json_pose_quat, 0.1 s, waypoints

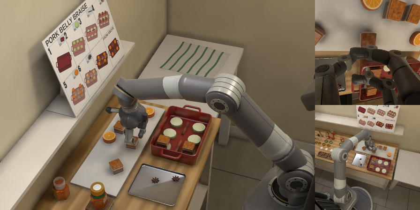R 683 103 110, 8 -23 -97, 35 -91 24, 56, tips 0 -37 176, 30 -21 141, 0 42 178, -30 -21 141. Base. Camera -219 1076 1376, 48 -59 -65, -78 -62 -1
{"arm": {"position": [0.683, 0.103, 0.110], "rotation": [0.119, 0.976, 0.181, 0.019], "gripper": 0.056, "thumb": [0.000, -0.037, 0.176], "index": [0.030, -0.021, 0.141], "middle": [0.000, 0.042, 0.178], "ring": [-0.030, -0.021, 0.141]}, "base": [0.000, 0.000, 0.000]}

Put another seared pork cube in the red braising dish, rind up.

{"arm": {"position": [0.707, 0.103, 0.069], "rotation": [0.113, 0.976, 0.183, 0.018], "thumb": [0.000, -0.036, 0.176], "middle": [0.000, 0.042, 0.179]}}
